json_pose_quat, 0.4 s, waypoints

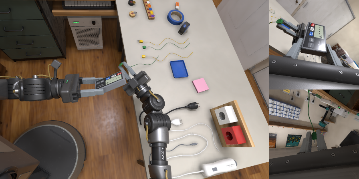R 600 -230 178, 37 93 2, -75 32 -58, 15. L 451 -217 242, 61 -79 1, -66 -50 57, 62. Camera 294 -357 767, 38 5 -92, 50 -85 16
{"right": {"position": [0.600, -0.230, 0.178], "rotation": [0.686, -0.550, 0.433, 0.199], "gripper": 0.015}, "left": {"position": [0.451, -0.217, 0.242], "rotation": [0.489, 0.695, -0.110, 0.515], "gripper": 0.062}}

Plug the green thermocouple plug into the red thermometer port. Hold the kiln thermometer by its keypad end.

{"right": {"position": [0.576, -0.232, 0.197], "rotation": [0.765, -0.435, 0.402, 0.251], "gripper": 0.000}, "left": {"position": [0.451, -0.217, 0.243], "rotation": [0.490, 0.694, -0.110, 0.516], "gripper": 0.052}}
